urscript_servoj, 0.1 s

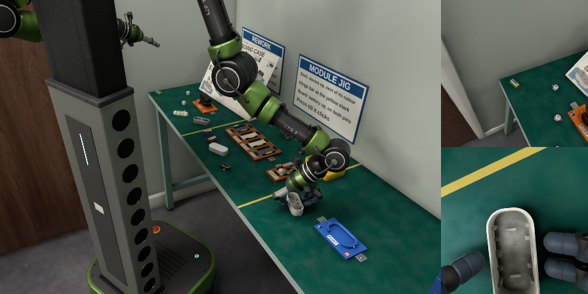R joints 79 14 52 -11 -106 -38, 155 -552 814, 20 16 -97, 69 -72 2, 47, tips 0 -33 129, 12 31 131, -12 31 131. L joints 1 -59 141 30 -21 81, 304 267 1121, 67 47 -57, 58 -82 0, 126, tips 0 75 145, 12 -74 147, -12 -74 147. Torso joints 817. Base. Camera -626 -841 1551, 67 50 -55, 60 -80 1
servoj([1.3826, 0.2442, 0.9104, -0.1872, -1.8466, -0.6621]) # right
rq_move(160) # right
set_thumb([0.000, -0.033, 0.129]) # right
set_index([0.012, 0.031, 0.131]) # right
set_middle([-0.012, 0.031, 0.131]) # right
servoj([0.0167, -1.0222, 2.4604, 0.5167, -0.3747, 1.4208]) # left
rq_move(0) # left
set_thumb([0.000, 0.075, 0.145]) # left
set_index([0.012, -0.074, 0.147]) # left
set_middle([-0.012, -0.074, 0.147]) # left
set_torso([0.817])
set_base([0.000, 0.000, 0.0000])

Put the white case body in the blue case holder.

servoj([1.3837, 0.2415, 0.9134, -0.1880, -1.8463, -0.6628]) # right
rq_move(182) # right
set_thumb([0.000, -0.025, 0.130]) # right
set_index([0.012, 0.023, 0.131]) # right
set_middle([-0.012, 0.023, 0.131]) # right
servoj([0.0161, -1.0221, 2.4604, 0.5153, -0.3744, 1.4222]) # left
set_base([0.000, 0.000, -0.0001])
